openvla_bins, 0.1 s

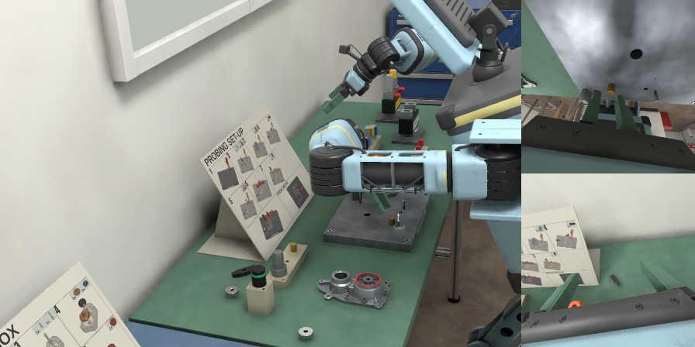R 204 -209 2013, -66 60 46, 23 -42 88, 110. L 314 84 1770, 50 87 4, 61 -37 70, 25. Base. Camera 902, -8 -91 -41

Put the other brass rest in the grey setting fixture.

128 128 128 128 128 128 255 120 128 123 136 126 138 59 128 128 128
